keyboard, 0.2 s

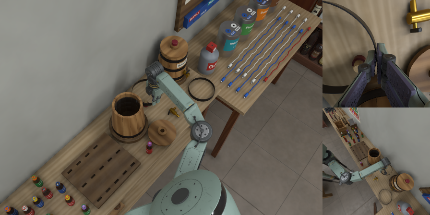R 49 1457 886, 5 100 -7, 57 -8 -82, 2. Base. Camera 1496, 5 86 50, 100 -6 0

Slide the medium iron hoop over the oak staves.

> r5 x2
